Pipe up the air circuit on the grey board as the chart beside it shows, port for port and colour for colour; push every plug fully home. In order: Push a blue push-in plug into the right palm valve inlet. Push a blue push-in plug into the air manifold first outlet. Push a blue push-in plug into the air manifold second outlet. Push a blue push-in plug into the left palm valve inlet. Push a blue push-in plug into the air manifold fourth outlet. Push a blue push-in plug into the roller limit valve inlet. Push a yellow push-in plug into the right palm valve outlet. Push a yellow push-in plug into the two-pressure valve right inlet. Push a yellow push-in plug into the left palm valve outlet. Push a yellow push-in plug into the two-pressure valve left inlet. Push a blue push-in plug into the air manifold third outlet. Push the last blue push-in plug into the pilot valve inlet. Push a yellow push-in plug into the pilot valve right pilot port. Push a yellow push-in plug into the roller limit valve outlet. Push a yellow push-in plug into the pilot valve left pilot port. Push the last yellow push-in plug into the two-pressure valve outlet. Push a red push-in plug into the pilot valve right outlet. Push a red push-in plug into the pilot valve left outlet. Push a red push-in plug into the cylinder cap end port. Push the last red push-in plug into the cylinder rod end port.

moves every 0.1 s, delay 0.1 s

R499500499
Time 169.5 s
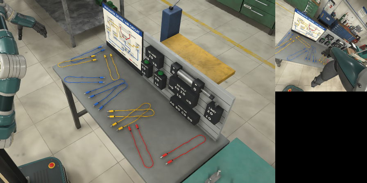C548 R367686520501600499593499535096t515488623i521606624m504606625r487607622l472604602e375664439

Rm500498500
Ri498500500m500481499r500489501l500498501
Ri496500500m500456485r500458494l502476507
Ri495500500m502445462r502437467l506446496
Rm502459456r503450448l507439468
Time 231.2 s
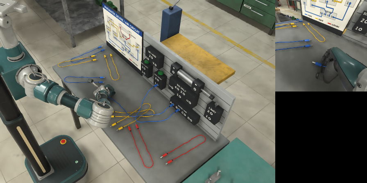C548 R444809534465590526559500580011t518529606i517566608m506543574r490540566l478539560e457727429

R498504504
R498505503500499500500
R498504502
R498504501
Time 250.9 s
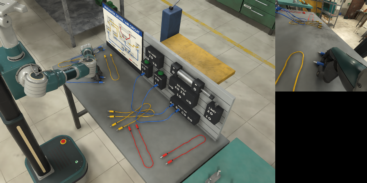C548 R436814574544590498496500400002t517534606i518558608m507544574r490540566l478539560e426746526

R500506499t501503497i501496497m500500498r500500498l501501498
R499507499t501506496i501494496m500500497r500500497
Rt500506498i501494498m500500497l501501497
R499506500m500500497r500500497
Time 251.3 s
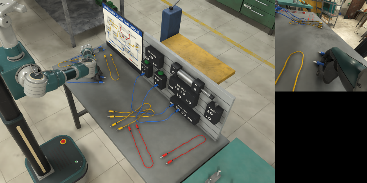C548 R436814574544590498495500400000t518535605i519556606m507544572r490540564l479540558e426746526

Rm500500497r500500497l500500498
Rm500500497l500500498
Rm500500497r500500497l500500498
R499507500
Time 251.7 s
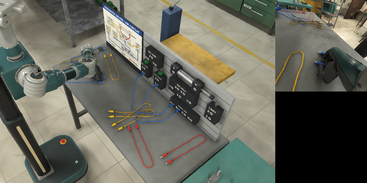C548 R436814574544590498495500400000t519535605i519557606m507544567r490540560l479540555e426746527

Rm500500497r500501497l500501498
hold
R499506500
Rt500505498i501493498m500501498r500501499l500501498
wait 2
R499504500t500507497i501492497r499501499
R499502500t501513493i503486493m500500501l501500500
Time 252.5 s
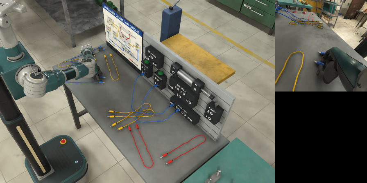C548 R436814574544590498496500400001t519535605i519557606m507545563r490542557l478542551e426746527

R500495499t501517491i503483491
R501488497t502518490i504483490m499500500r500501500
R506480491502498500500t502519489i504482488m500500499e522484489
R511476483503496500500e532479482
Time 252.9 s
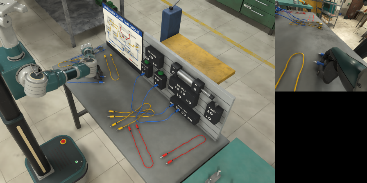C548 R437810573544590500497501400000t518536605i519556607m506545563r490543556l478542551e431743524

R521476472504495500500e541473471
R528480464506493501500e545466463
R534483457507491501500e546466452
R536486453507490501500
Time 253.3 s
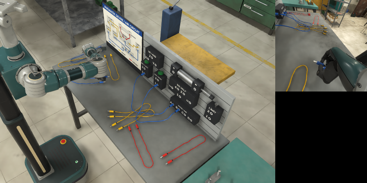C548 R447802562543590510505508400000t518536606i519556608m507545563r490543556l478542551e444733514

R538488451507490501500
R538488451507490502500
R537487452507490502500
R537487453507490502500t502517490i504483489r500500499
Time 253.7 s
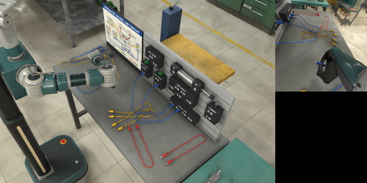C548 R463797541538589526520519404000t518536606i519556608m507545563r490543556l478542551e460723488

R538487453507490502500
R538487452507489502500
R538487452507489502500
R538488452507490503500
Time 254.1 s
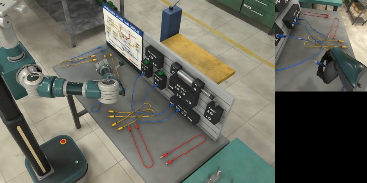C548 R479792522530586541534530411000t518535606i519556608m507545563r490543556l479542551e464716455

R539488452507490503500
R538487452507490503500e473495435
R538487453506489503500
R537488455506490503500
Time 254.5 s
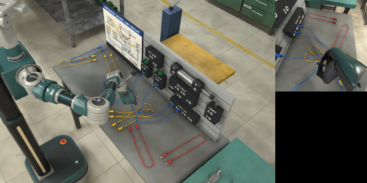C548 R495786502519583553544541420000t518535606i519556608m507545563r490543556l479542551e455714425

R533489460506491503500
R527490467505492503500
R518493477503495502500
R511495486501497501500
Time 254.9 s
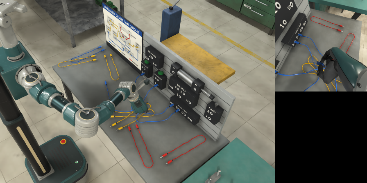C548 R508783487507579561551550430000t518535606i519556608m507545563r490543556l479542551e446714410

R504497493
hold
hold
hold
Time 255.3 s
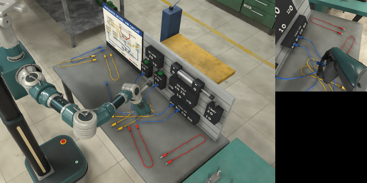C548 R510782484506579562552550431000t518535606i519556608m507545563r490543556l479542551e444714408

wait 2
R498500502
hold
R498500501
hold
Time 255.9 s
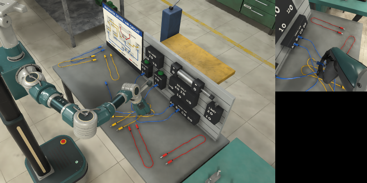C548 R510782485506579562552550431000t518535606i519556608m507545563r490543556l479542551e444714408

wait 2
B500496500
B500488500
Rt501517491i504483488 B500478500
B501470500
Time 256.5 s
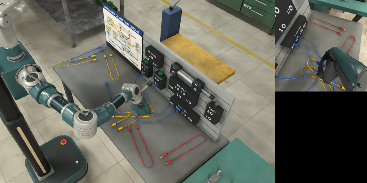C548 R510782484506579561552550431000t518535606i519556608m507545563r490543556l479542551e445714406

B501464500
R499499500501499500500 B501459500
B501455500
R498498501500500500500 B501454500
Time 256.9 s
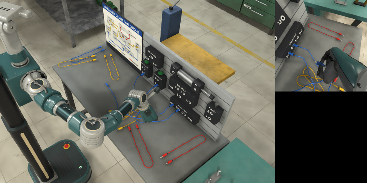C548 R520782472505578562553550431000t518535606i519556608m507545563r490543556l479542551e454714395

B501454500
B501456500
B501459500
B500464500
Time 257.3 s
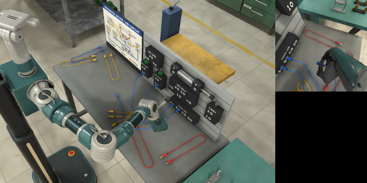C548 R532782457505578562552551432000t518535606i519556608m507545563r490543556l479542551e467714380

B500471500
B500479500
B500487500
hold
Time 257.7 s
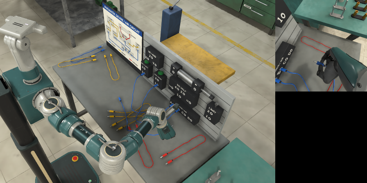C548 R540782447505578562552551432000t518535606i519556608m507545563r490543556l479542551e475714370

hold
hold
hold
hold
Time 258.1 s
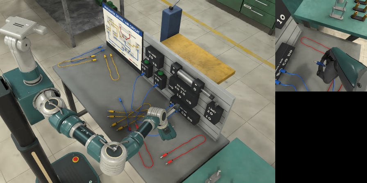C548 R540782447505578562553550432000t518535606i519556608m507545563r490543556l479542551e475714369

hold
hold
R498499500
hold
hold
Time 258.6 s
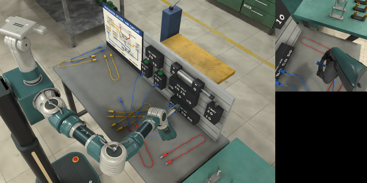C548 R540782446505578562552551431000t518535606i519556608m507545563r490543556l479542551e475714369

R502502503
R506506507
R512513513
R518519518500499499500
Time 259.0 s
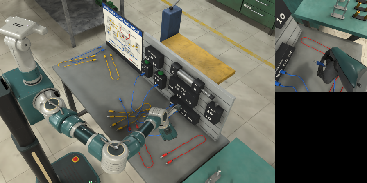C548 R543784448505578562552551432000t518535606i519556608m507545563r490543556l479542551e477714371

R524524523
R528525526t502518490i504482486
R529522527
R527518525
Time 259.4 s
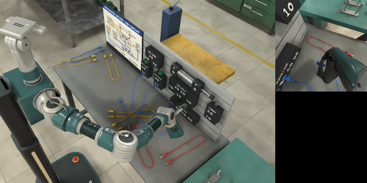C548 R554794458505578562553551432000t518535606i519556608m507545563r490543556l479542551e485716383

R523513521500500499500
R518508516
R513504511
R507502507e504501514
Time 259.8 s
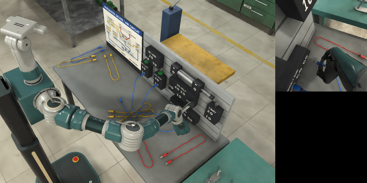C548 R563800466505578562554550432000t518535606i519556608m507545563r490543556l479542551e491720397

R503500503
R500498501
hold
hold
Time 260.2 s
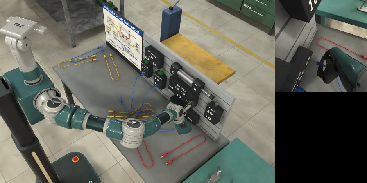C548 R565800467505578562554550432000t518535606i519556608m507545563r490543556l479542551e492720401

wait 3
R499498500
hold
hold
R498499500
hold
R501499501499500501500
R506500503497499503500
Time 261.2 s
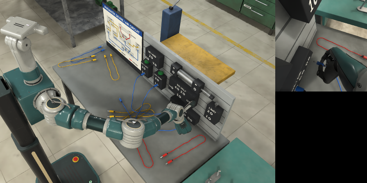C548 R565800467505578562554550432000t518535606i519556608m507545563r490543556l479542551e492720401

R508500506497499503500
R508500507497499503500
R506499505
R504499503
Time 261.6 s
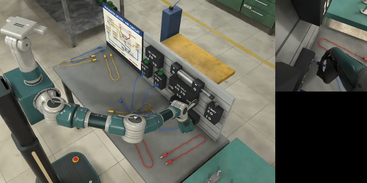C548 R569800469501581559552550431000t518535606i519556608m507545563r490543556l479542551e493721407

R501499501
R499499501
hold
hold
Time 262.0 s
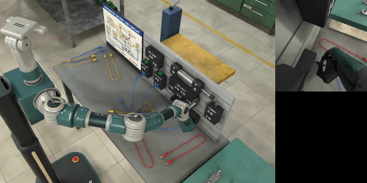C548 R570800470500581559552550431000t518535606i519556608m507545563r490543556l479542551e494722410

R499498501
R500498501
hold
hold
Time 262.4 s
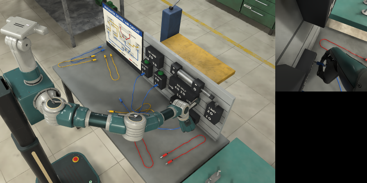C548 R570800470500581559552550431000t517535606i519556608m507545563r490543556l479542551e494722410

hold
R499498501t504522487i505479482
R500497501t504522486i505478481
R500497501
R501497502
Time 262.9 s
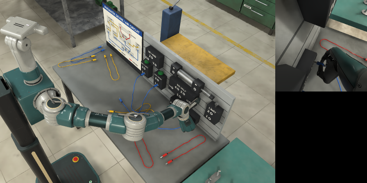C548 R570800470500581559552550431000t518536606i519556608m507545563r490543556l479542551e494722410

R501497502500501500500
R501497503
R503497504500502500500
R504497505500504500500
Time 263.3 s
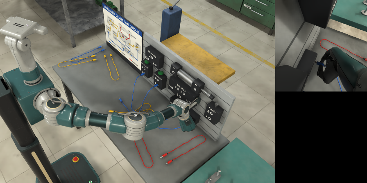C548 R570800470501581558551550430000t518536606i519556608m507545563r490543556l479542551e494722411

R504497506501505499500
R505497507501504499500
R506497508
R507497509
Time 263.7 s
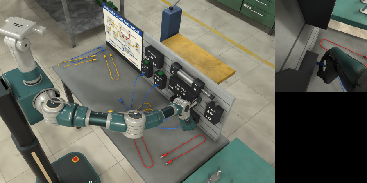C548 R572800471504581558547550427000t516536606i519556608m507545563r490543556l479542551e494722414

R506498508
R506497507t505523484i505478483
R506497507
hold
